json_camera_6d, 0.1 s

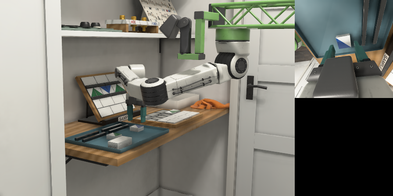R -51 100 1747, 0 99 16, -85 -9 51, 63. Base. Camera 438, 1 -99 -16
{"arm": {"position": [-0.051, 0.100, 1.747], "rotation": [-0.522, 0.137, -0.842, -0.853, -0.086, 0.515], "gripper": 0.063}, "base": [0.000, 0.000, 0.000]}

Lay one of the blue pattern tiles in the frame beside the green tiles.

{"arm": {"position": [-0.051, 0.105, 1.748], "rotation": [-0.521, 0.136, -0.843, -0.854, -0.085, 0.514], "gripper": 0.063}, "base": [0.000, 0.000, 0.000]}
